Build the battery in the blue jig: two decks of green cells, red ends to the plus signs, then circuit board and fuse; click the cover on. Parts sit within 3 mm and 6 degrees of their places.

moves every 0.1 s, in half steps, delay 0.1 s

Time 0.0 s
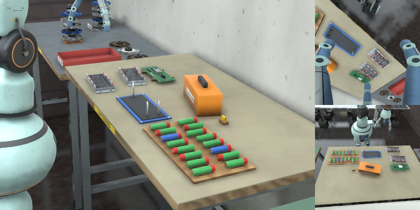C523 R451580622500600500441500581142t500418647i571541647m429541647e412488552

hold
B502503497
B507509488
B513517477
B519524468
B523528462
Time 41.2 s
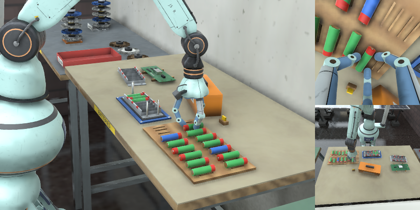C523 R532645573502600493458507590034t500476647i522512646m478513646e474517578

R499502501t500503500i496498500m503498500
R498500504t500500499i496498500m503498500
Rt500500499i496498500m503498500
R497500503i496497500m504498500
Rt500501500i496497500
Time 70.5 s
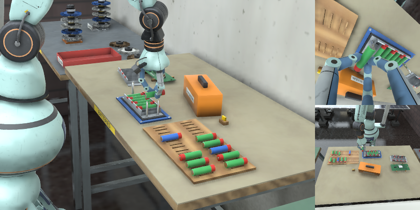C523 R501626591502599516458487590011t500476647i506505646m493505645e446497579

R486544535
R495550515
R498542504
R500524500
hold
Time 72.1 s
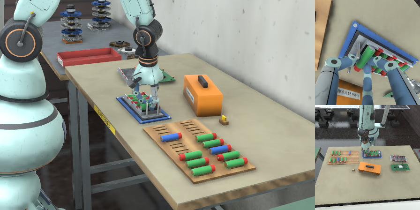C523 R497641601501598518456484588011t500476647i506504646m492504646e456503584

R503504500494498511500t500504499i498497499m501498499
R503502500494498508500t500499500i501500500m499501500
Rt500497500i503501500m497501500
R500500500t500495500i505502500m495502500
Rt500492499i517509500m485508501
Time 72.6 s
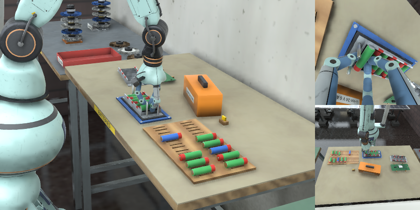C523 R497641601493599514456485588016t500473648i507506646m491506646e459505585

Rt500495499i515508500m487508501
Rt500501499i512506500
Rt500507499i505502500
R500498500m497502500
R501484501t500504500
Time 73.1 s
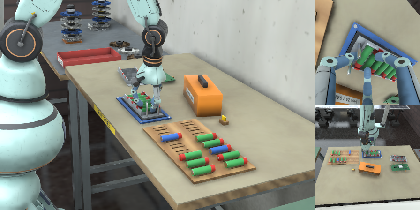C523 R497641601493599514456485588038t500470647i522513646m478513646e459505585

R500466503m499500500
R500446506501500501500m501500500
R498438515t500492500i507504500m494503500
R493456542t500480500i517510500m484509500
R487478569500504500500t500469500i527515500m474515500
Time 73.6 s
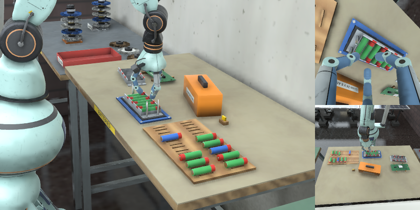C523 R497629604493599514456484588043t500470647i525515646m474515647e451500584

R485492587499522499500t500468500i529516500m471517500
R485498598499540499500
R482500601497552500500
R480500600494562500500
R482500601494568500500
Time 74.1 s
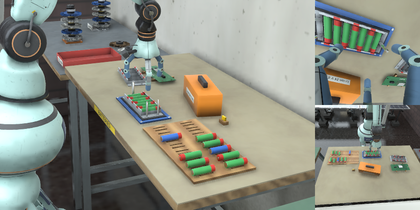C523 R493628628498599512486487598114t500435647i556532647m444533647e447499592

R482500601496572501500
R483500597496574501500
R482500596496576501500
R482502596496574504500
R483502597497574506500
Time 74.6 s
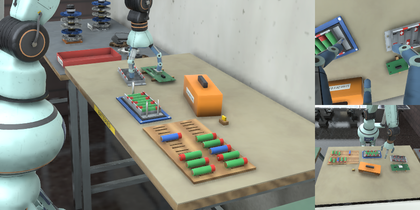C523 R488628655504600505551494586115t500434647i557532646m443533647e445503606

R485502598497572506500
R482500601497568506500
R482500601498560504500
R483504597500550503500
R485520581501532501500
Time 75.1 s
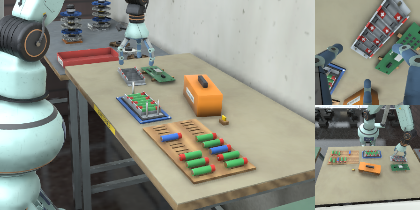C523 R484628682501600499592499540115t500434647i557532646m443533647e446513622

R489532562501514501500
R494536532
R498532513
R500520503
hold
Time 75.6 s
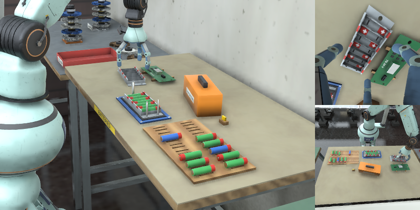C523 R482636694500600499595500530115t500434647i557532646m443533647e448523632

hold
hold
R500508500
R499520501
R499534501
R499540501
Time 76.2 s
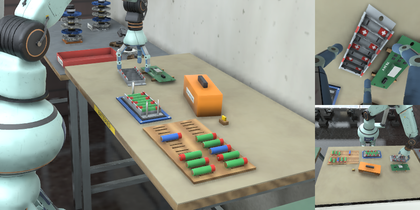C523 R482639694500600500595500530115t500434647i557532646m443533647e448524633

R500536500
R500528500t500506500i495497500m504498500
R500516500
Rm504498500
Ri495497500m504497500
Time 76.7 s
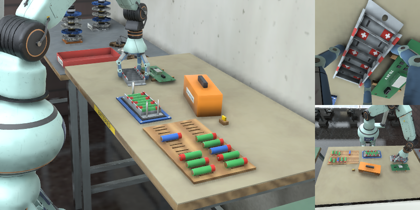C523 R481646694500600500595500530107t500439647i553530646m446531647e450529636

R500500500i495497500m504497500
Rt500501500i495497500m504497500
Rt500503500i499500500m504498500
Rt500498500m504498500
Rt500498500m504497500
Rm504497500
Rm504497500
Rm504497500
Rt500506500i496498500m503498500
Rt500511500i490494500m508495500
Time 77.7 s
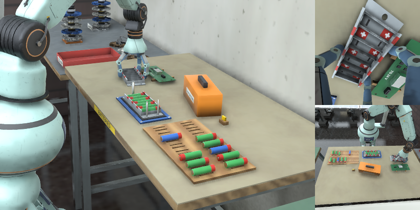C523 R481646694500600500595500530098t500438647i549529646m455526647e450529636

Rt500515499i485491499m513492498
Rt500514499i486491499m515490498
Rt500517499i488491498m515488497
Ri492492499m512487498
Ri494492499m510487498
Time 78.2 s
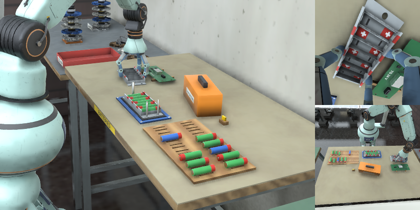C523 R481646694500600500595500530086t500441646i539526646m461527646e450529636

Ri494491499m509486498
hold
R500498500i495491499m508485498
R500484500
R500466500
R500442500
R499424499i496491499m507485498
R500420489
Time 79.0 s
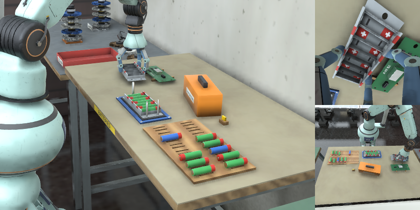C523 R482639694500600500595500530086t500441646i539526646m461526646e448525634

R505430473
R512454445500498500500i497491500m507484498
R516480420
R519492406499496501500
R518496402499494501500i498490499m507485498
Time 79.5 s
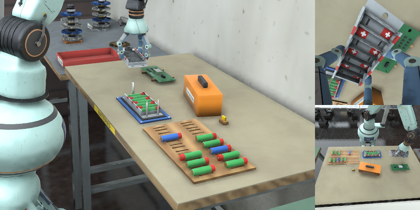C523 R483624683501600500595499531086t500441646i539525646m460525646e446513622

R518500402500492500500
R518500402500492500500
R520498400497494500500
R520498400497494500500i499490499m507486498
R518500399499492499500
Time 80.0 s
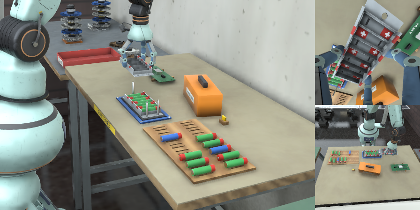C523 R488624656500600501593500538086t500440646i539525646m460525646e445504608

R518500402500494500500
R518498402499496501500
R518498402497496500500
R518500407
R515502419
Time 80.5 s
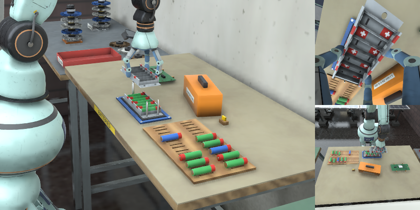C523 R493624628500600501590500543086t500440646i540524646m460525646e444499595

R509508445t499517500i500490499m507486498
R505514471
hold
R501504499
hold
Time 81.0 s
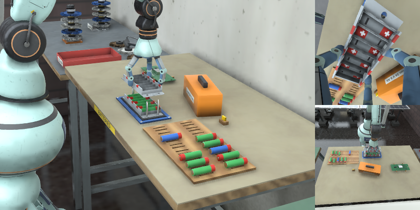C523 R495626615500600500590500543086t500440646i540523646m461524646e445498591

hold
hold
R500504500500502500500
R500510500
R501512501503504500500
R503510500503504500500
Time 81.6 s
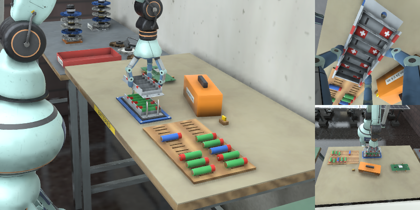C523 R495627615500600500591500542086t500440646i540523646m461524646e446498591

R501510499
R500512500
R500512500
R500510500
R500510500
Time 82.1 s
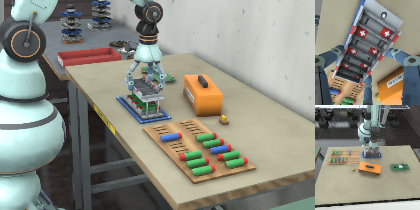C523 R496630615500600501591499540086t500440646i540523646m461524646e448500592

R500512500
R500510500
hold
hold
hold
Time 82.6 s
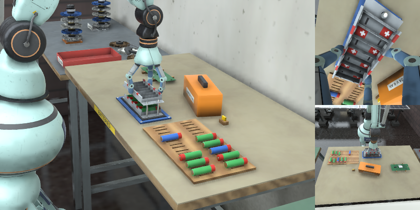C523 R496633615500600501591499540086t500440646i540523646m461524646e450501593

R500510500
R499522499
R499528499
R500526500t499514500i498495499m507492499
R500518500t500505500i500498500m502497500
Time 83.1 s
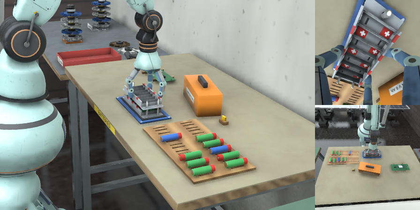C523 R496638615500600501591499540086t500440646i540523646m461524646e452503594

Rt500499500i501500500m499500500
Rt500496500i503501500m496501500
R500500500t500495500i505502500m495502500
Rt500488500i518509500m481509500
Rt500493500i518509500m482508500
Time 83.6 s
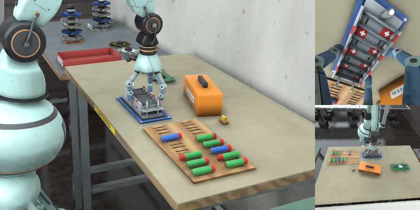C523 R496639615500600501591499540095t500435646i544526646m458527646e454504595

Rt500499500i511506500m488505500
Rt500506500
R500498500m500499500
R500486500
R501468499t500508500i496498500m504497500
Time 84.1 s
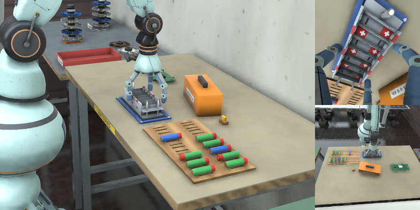C523 R496639615500600501591499540116t500434646i557533647m443533647e454504595

R507452490t500512500i490494500m510494500
R515448478t500510500i490494500m510494500
R533464456500492500500t500507500i490494500m510494500
R551486431499480501500t500504500i490494500m510494500
R561498419497458503500t500504500i490494500m510494500
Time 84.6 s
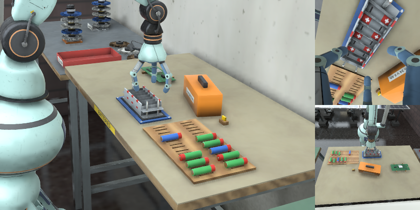C523 R501628608500600501589499545091t500446646i547527647m454526647e448499589

R563502415497438503500t500505500i490494500m510494500
R561500416497428500500t500507500i490494500m510494500
R557500423497424500500t500511500i489494500m511494500
R555502427494422500500t500512500i489494500m511494500
R555502427494422500500t500512500i489494500m510494500
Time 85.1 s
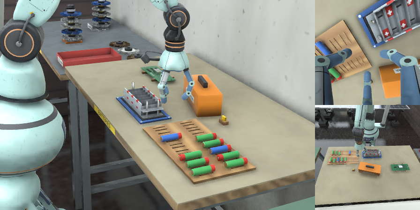C523 R517628586498600499548502588061t500456646i532518647m469518647e457503582

R554500426494422500500t500512500i495497500m505497500
R555500424496422498500t500512500i496498500m504498500
R557502420496424498500t500502499i495497498m505497498
R560504418496430498500t500502500i498499500m502499500
R554518429496448498500t500502500i496498499m504498499
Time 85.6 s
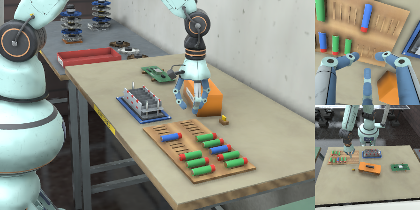C523 R533628565501600495478505597038t500471646i522513646m478513646e466509574

R541534444497468497500t500508498i493496497m507496497
R523542468497486497500t500499500i499500500m500501500
R507538490499496499500t500500501i503502501m497502501
R500524500i505503502
Rt500501501
